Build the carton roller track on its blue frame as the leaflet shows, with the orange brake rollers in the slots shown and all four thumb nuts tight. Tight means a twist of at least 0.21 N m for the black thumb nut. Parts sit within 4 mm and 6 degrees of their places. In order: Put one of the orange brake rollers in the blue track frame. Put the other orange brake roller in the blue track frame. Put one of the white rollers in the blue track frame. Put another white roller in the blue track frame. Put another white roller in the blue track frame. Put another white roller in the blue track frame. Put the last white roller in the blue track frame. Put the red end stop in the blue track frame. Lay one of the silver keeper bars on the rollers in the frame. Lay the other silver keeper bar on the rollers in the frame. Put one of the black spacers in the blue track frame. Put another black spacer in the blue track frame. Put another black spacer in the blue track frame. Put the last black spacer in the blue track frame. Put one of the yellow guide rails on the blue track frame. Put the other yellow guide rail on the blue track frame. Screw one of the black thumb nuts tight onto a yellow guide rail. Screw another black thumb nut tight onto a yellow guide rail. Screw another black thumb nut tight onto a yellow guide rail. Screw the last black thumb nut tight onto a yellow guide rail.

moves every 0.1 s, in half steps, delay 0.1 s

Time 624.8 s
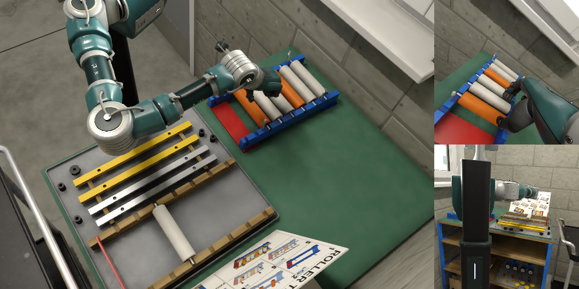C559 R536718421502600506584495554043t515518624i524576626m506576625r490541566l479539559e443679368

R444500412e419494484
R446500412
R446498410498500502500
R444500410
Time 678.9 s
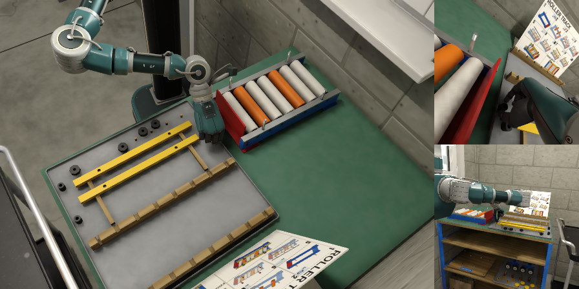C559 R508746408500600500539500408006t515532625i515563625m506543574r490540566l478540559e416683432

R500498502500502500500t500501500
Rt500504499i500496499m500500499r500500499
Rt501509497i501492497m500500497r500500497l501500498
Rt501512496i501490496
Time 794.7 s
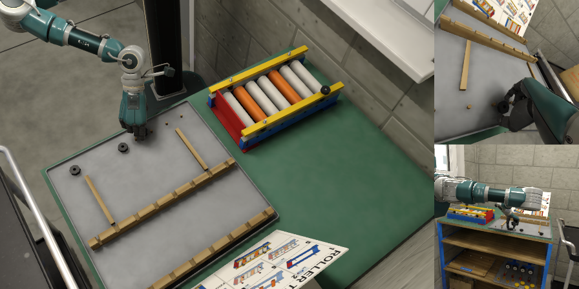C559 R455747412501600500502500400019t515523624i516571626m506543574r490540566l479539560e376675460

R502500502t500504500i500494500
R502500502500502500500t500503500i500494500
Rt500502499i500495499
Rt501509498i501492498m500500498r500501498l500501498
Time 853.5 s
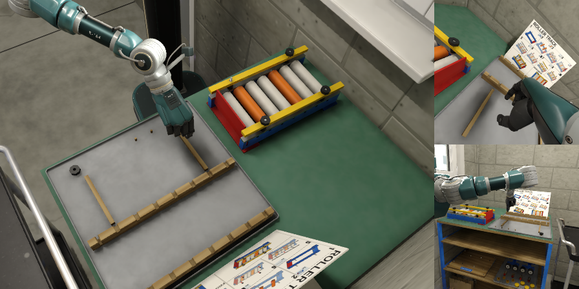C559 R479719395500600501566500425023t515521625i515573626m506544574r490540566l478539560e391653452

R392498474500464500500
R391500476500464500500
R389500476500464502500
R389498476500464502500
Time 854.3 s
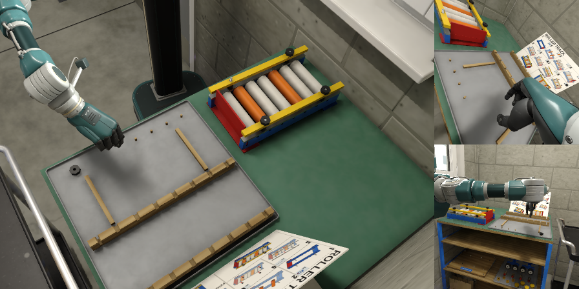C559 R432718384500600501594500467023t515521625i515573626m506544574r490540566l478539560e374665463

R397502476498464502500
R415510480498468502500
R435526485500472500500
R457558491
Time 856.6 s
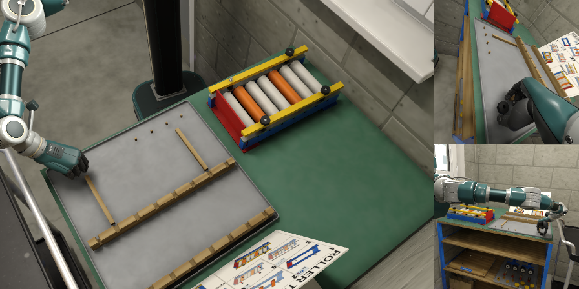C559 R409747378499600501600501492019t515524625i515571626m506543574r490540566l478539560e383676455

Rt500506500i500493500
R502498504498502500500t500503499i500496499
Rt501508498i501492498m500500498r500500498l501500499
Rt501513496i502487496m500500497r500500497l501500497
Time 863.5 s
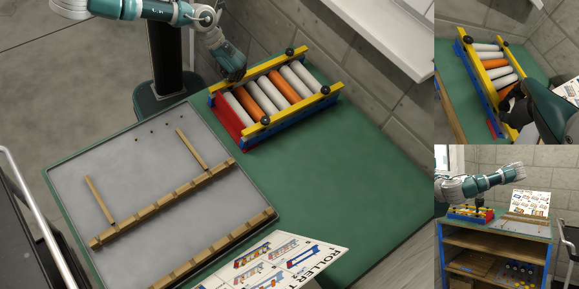C559 R521724449500600501588500452013t514528625i516566625m506545563r490543556l478542551e423647442

R493500489t499499500i499502500r500499500
R491500479t499499500i499502500
R508498477500498500500t500498500i500503500
R525498490500494500500t500496500i500503500m500499503r500499502l500499501
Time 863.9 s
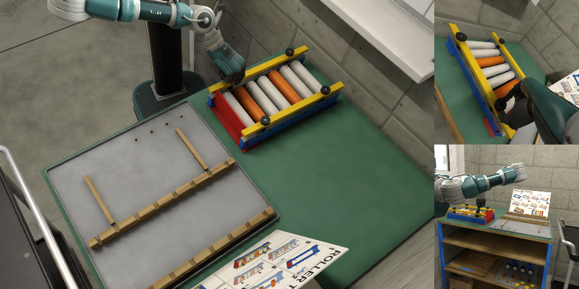C559 R521724445500600501588500453017t513525625i515569625m506545563r490541556l478542551e422647442

R528500524500492500500t501497500m500500506r500499504l501497503
R518500553500492500500t502499500m500500506
R488500557500492500500m500500504l501499502
R465498534500494500500t508506500r500500502l500500501
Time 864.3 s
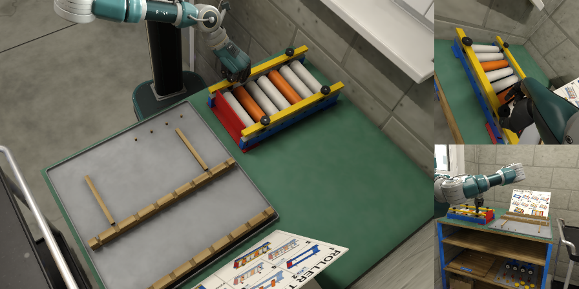C559 R522725453499600500591501458021t514521625i515571625m506544569r490540560l479539554e425647441

R463498487500494500500t503503499m500500502r500500502l500500502
R481500455500492500500t501501500m500499503
R514502451500494500500t499500500i499495499r500500502e502498500
R538502475500494500500i499494499r500500502l501500502e534494496
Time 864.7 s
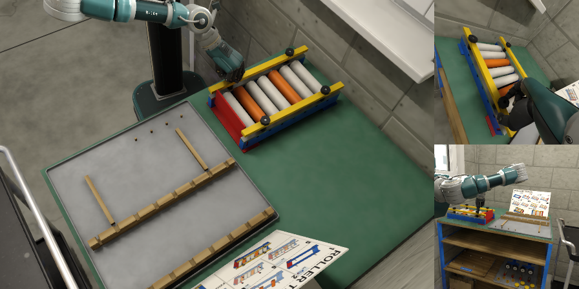C559 R520725446500600501593500462019t515523624i515571625m506543572r490540562l479539556e419648442

R541500521500494500500i500498500m500500501r500500502
R518500551500492500500m500501502r500500502
R482498553500492500500t505504500r500500502l500500501
R460498529498494500500t507507500i500501500l500500501
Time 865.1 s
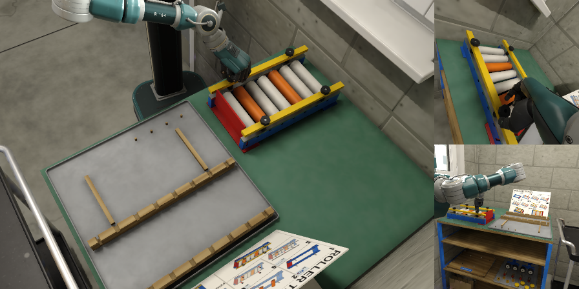C559 R522725453499600501595501467021t513521625i515570625m506544573r490540565l479539558e423647441

R463500483500494500500t503503500i500501500l500500501
R487500453500492500500t501501500r500500501e474500504
R522502451500494500500t499499500i499494500e512496499
R544500479500494500500i499493499e538496495
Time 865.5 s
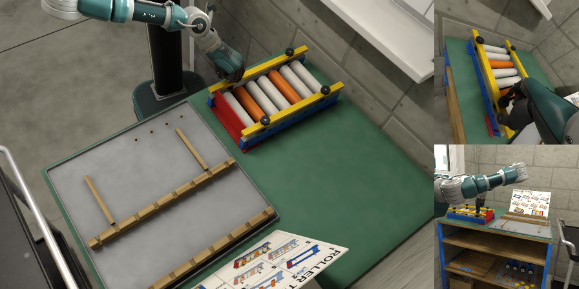C559 R521725446500600501596500473020t515523625i515572626m506544574r490540566l479539559e419647442

R538498525500494500500i500497500l500500501e536498495
R512498553498494500500i500500499e516496499
R478498553500492500500t505505499i500501500
R458498525500492500500t506508499
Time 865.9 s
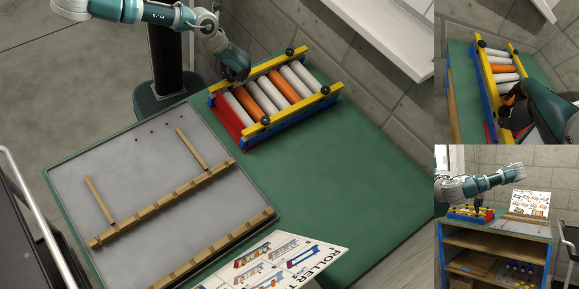C559 R522725453499600500597501477022t514521625i515570625m506544574r490540566l479539560e423646442

R465500479500494500500t502503499
R492502451500494500500
R525502454500494500500t499499500i499495499e518498497
R543502483500494500500i500493499e543498493
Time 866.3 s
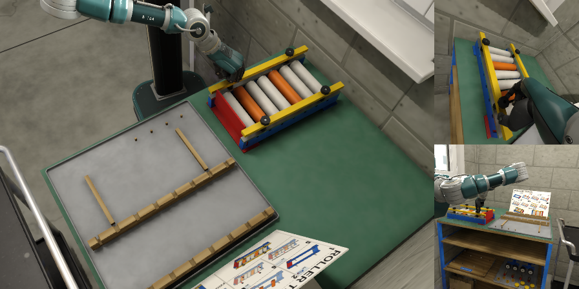C559 R521725446500600501599500483019t515523624i515572625m506544574r490540566l479539560e419647442

R536498529500494500500i500498500e536496495
R506498555500492500500e512494501
R472498548500492500500t505504500
R457498519498494500500t507507500
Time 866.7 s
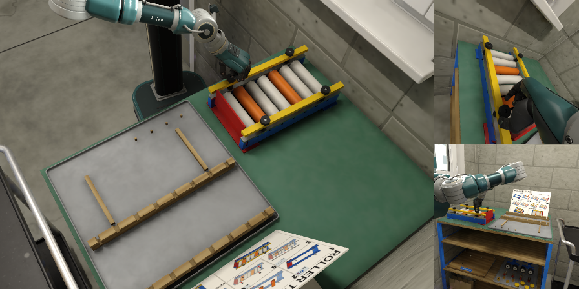C559 R522725453499600501599501488022t513521624i515571625m506544574r490540566l479539560e422646442

R470500478500494500500t502503500
R498502452500492500500t500501500
R529504456500494500500
R545502489500494500500i500494499
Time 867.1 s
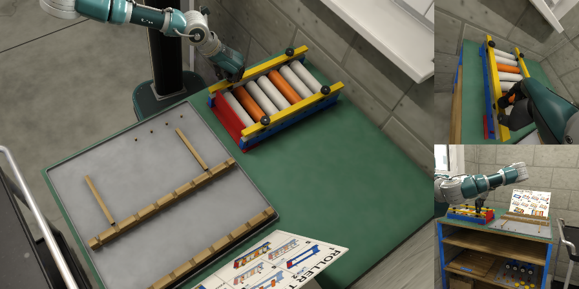C559 R520725446500600500600500493020t515523624i515572626m506544574r490540566l479539560e419648442

R534498533500494500500t500499500e536490497
R502498554500492500500i500499500
R469498546500492500500t505504500i500501500
R455498515498494500500t506507500
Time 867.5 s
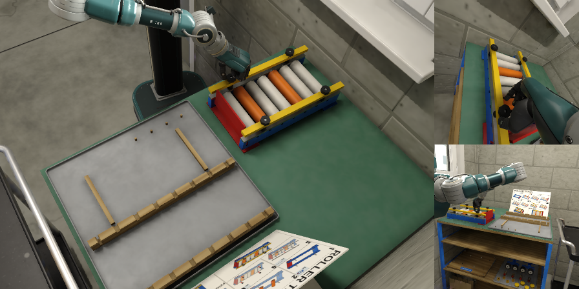C559 R520725453500600500600500499021t515522624i515571625m506544574r490540566l479539560e421647442

R472500474500494500500t502503500
R504500452502492500500t500501500
R535502460500494500500i499495499
R547502493500494500500i499493499e547504491
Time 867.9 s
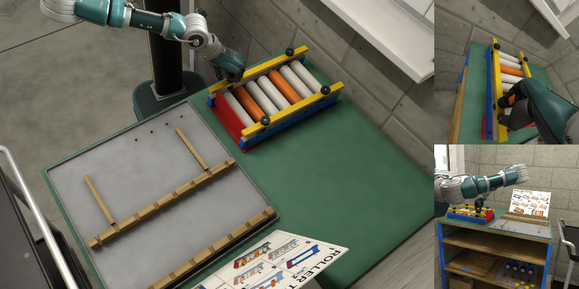C559 R522725446500600501600500504019t515523624i515572625m506544574r490540566l479539560e419650441

R529498536498494500500i500498500e534488498
R496498554498494500500e504484504
R465498542500492500500e469496506
R455498511500492500500t506507500
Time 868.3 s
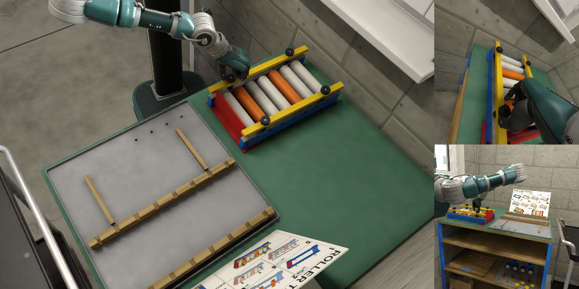C559 R520724453500600500600500509020t515522624i515571625m506544574r490540566l479539560e420648442

R474500470500494500500t502502500
R507502452500494500500t500501500
R539502463500494502500t499499500
R548502498500494502500i499494499
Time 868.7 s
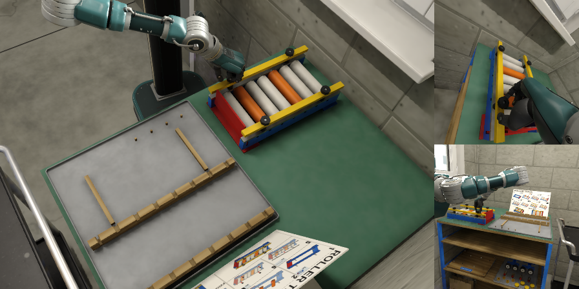C559 R521725446499600500599500514019t515523624i515572625m506544574r490540566l479539560e419653441

R525498538500492500500i500498500e528490498
R490498553500492498500i499500500
R459498539500494498500t505505500i500501500
R453498507500494500500t506507500
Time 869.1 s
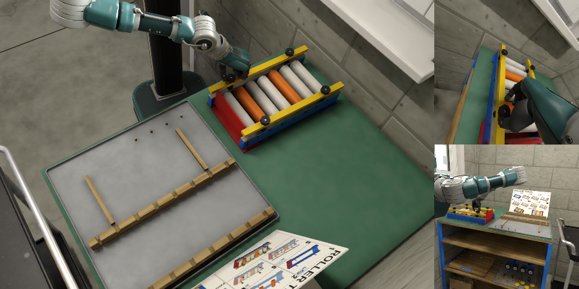C559 R521725453500600500598500519022t514521625i515571625m506544574r490540566l479539560e419651441

R478500468500494500500t502503500
R515500453500492500500
R543502467500494502500t499499500i499495500e539510491
R548502502500494502500i499493500
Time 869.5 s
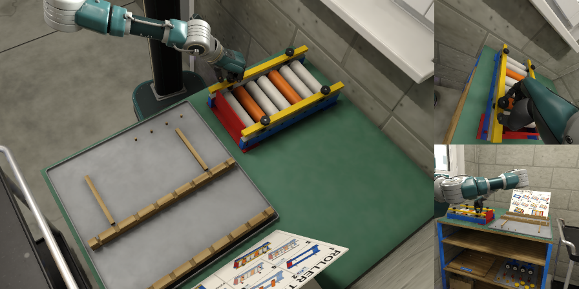C559 R521725446500600501597500524020t516523625i515572625m506544574r490540566l479539560e420655440

R521498540498492500500i500498500
R488496555
R473498540500496500500t505505500
R477498516t507508499
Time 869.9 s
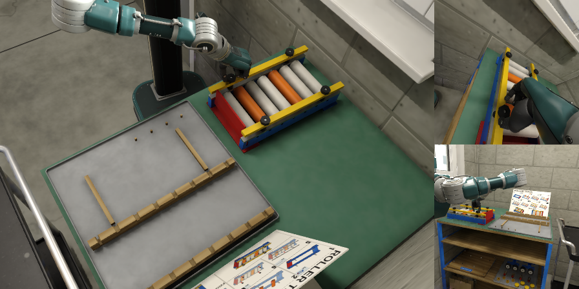C559 R521725453499600500596501529021t514522625i515570625m506544574r490540566l479539560e421653440

R488502501500500500500t503504499
R496502500t500501500
Rt499499500
hold
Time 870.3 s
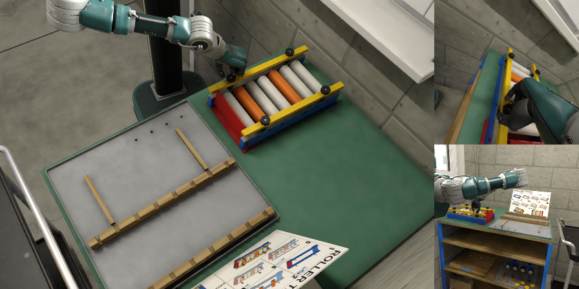C559 R520725453500600500596500528019t515523624i515570625m506544574r490540566l479539560e419654440

R498498502
R484498497
R477500488
R494500469e492510499
R521500457e519512493
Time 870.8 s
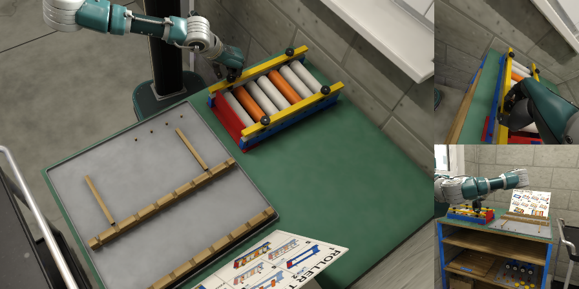C559 R517725451500600500596500529022t515523624i516575626m506544574r490540566l479539560e416655441

R546500469e543506491
R548502504i500493499e547496493
R521500540i500498499e522486500
R484498553e488484505
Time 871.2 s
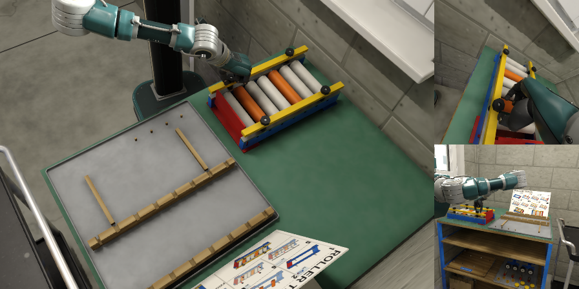C559 R525725448499600500596501528022t514520624i515570625m506544574r490540566l479539560e423655440

R457498535i500501500e459496507
R454498503t506507500e453508507
R483500465t502502500e476518500
R517500453e512516495
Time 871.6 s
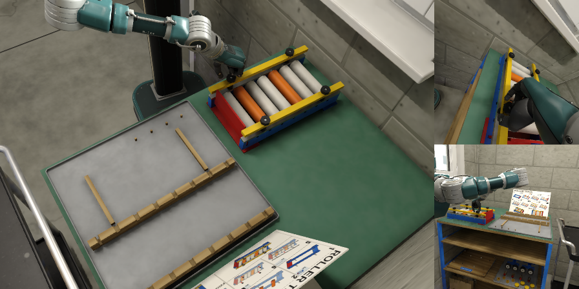C559 R517725452500600500596500528020t515523624i516573625m506544574r490540566l479539560e416655441

R544502469e543510491
R548500505t499499500i499493499e547498493
R521498542i499498500e522486500
R484498553e488484505
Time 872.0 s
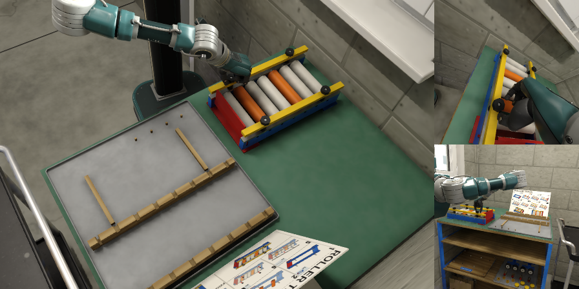C559 R525725449499600500596501528024t511518624i515570625m506544574r490540566l479539560e423654440

R457498535t505505500e459494507
R454500501t506507500e451508506
R483500465t502503500e474514502
R517500453e512516495
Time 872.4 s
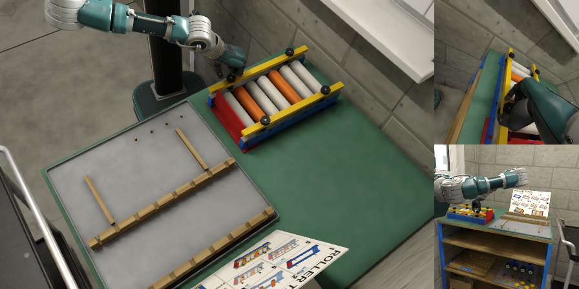C559 R517725452500600500596500528021t515523624i515573626m506544574r490540566l479539560e416654441

R544502469t500499500i500495499e539508491
R548502505t499499500i500494499e543496493
R521498542i500498500e522486500
R484498553i500499500e488484505
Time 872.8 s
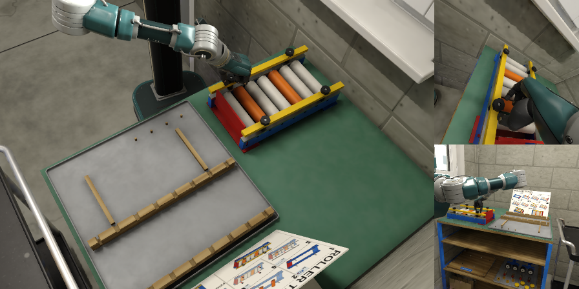C559 R525725448499600500596501528023t514520625i515571625m506544574r490540566l479539560e423654440

R455498535t505505500i500501500e459496507
R454498501t506507500e453510507
R483500465t502503500e478518500
R517502453t500501500e510516495
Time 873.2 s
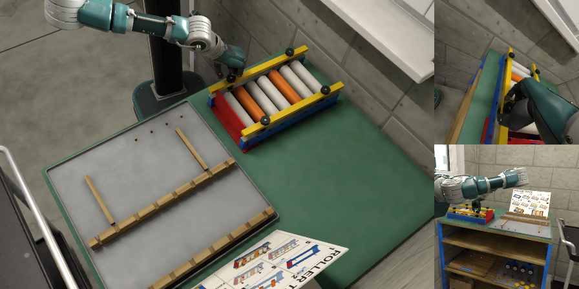C559 R517725451500600500596500529022t516523625i516576626m506544574r490540566l479539560e416654441

R544502471i499494500e541510491
R548502505t500499500i500493500e545498493
R521498542i500498500e522484500
R484496551e488484505
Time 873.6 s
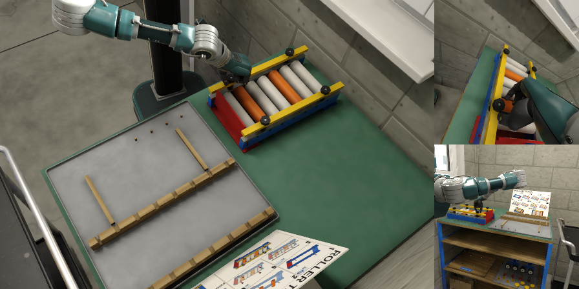C559 R525725449499600500596501528024t511518625i515570626m506544574r490540566l479539560e423654440

R457498535t504505500e459496507
R454498501t505507499e449504508
R480500466
R517502455t500501500
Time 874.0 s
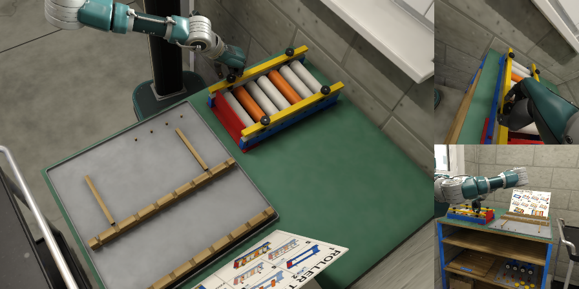C559 R517725451500600500596500529021t516524624i516575626m506544574r490540566l479539560e416654441

R546502469t499499500
R548502504i499493499
R519498541i500498500e522486500
R484498553e488480505
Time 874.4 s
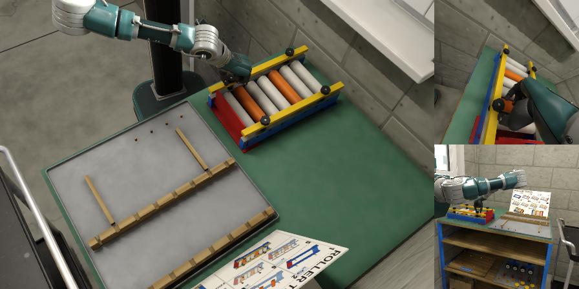C559 R525726448499600500596501528022t513520624i515570625m506544574r490540566l479539560e423654440

R457498535t505504500i500501500e461488509
R454498503t508507500e449504508
R480500466t503503500e476518500
R517502453t500501500e513518493
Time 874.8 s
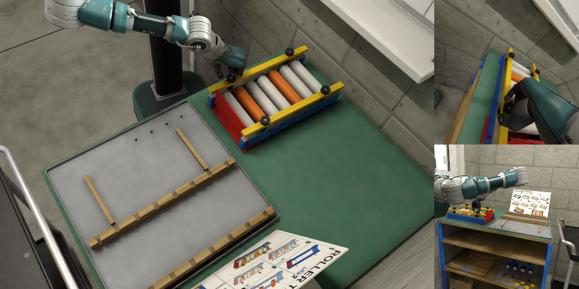C559 R517725451500600500596500529022t516523624i515576626m506544574r490540566l479539560e416654441

R546502469i499494499
R548500504t499499500i500493499
R519498541i500498500
R486498553
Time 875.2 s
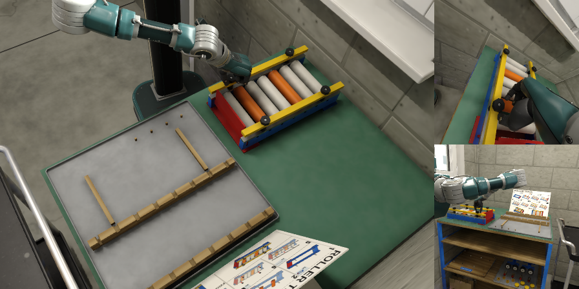C559 R525725447499600500596501528022t513520625i515570625m506544574r490540566l479539560e423654440

R473500540t506504500
R477498516t510507500
R493500485e488502501
R504502476t500503500i500497500
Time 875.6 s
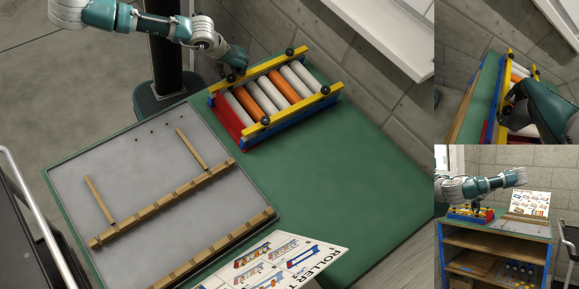C559 R520725452500600500596500528019t516523624i515571625m506544574r490540566l479539560e420653441

R507500484500502500500t499504500i500495500
Ri500495500
R500498502500502500500t499504500i500495500
R500500502500504500500t500504499i501496499
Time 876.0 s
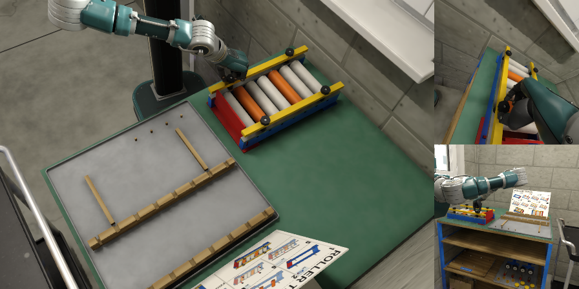C559 R521725450500600500596500527014t515526624i515567626m506544574r490540566l479539560e420653440

Rt501511497i502489496m500500498r500500497l500501498
Rt502518495i503482494m500500497l501500497
Rt502518495i503481494r500500497l501501497
Rt501518495m500500497r500500497l501501497
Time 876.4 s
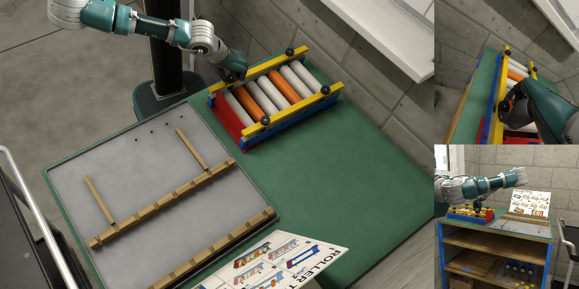C559 R521725449500600500597500526012t516528624i516565625m507544572r490540564l479539558e420653441

R502498504500504500500m500500497r500500497
R502498504500524500500m500500497r500500497l500500498
R502500504500546502500t502518494m500500497r500500497l500500498
R500500504500556502500e515438517
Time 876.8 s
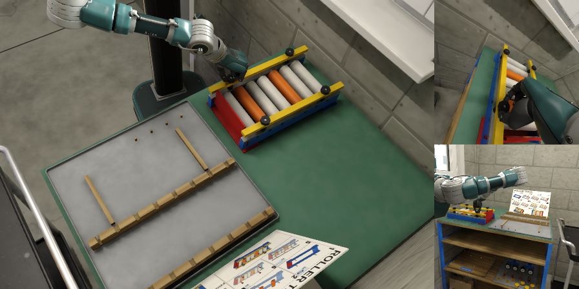C559 R521725450499600500600501509012t513528624i517565625m507544568r490540560l479540554e421647442

R500500504500556500500m500500497r500501497l500501498e509466511
R500500502500558500500t508518495i501482494m500500497l500501498
R500500500500558500500
R500500500498558500500t510518495m500501498r499501499l500501499
